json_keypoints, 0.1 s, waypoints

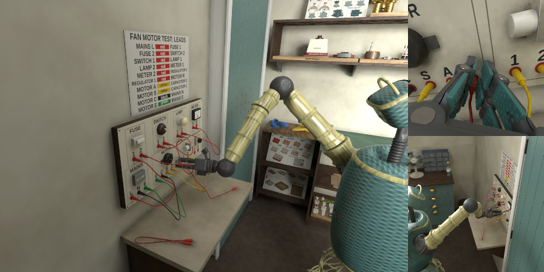R 895 -132 958, 96 -25 -11, -27 -83 -48, 11. Base. Camera 617 921 1500, 15 -93 -34, -99 -17 2
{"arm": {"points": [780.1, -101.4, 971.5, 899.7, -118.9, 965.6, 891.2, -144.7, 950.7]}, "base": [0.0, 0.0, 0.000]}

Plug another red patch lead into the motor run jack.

{"arm": {"points": [788.7, -103.1, 969.5, 906.8, -126.0, 963.0, 901.3, -142.7, 953.3]}, "base": [0.2, 0.0, 0.000]}
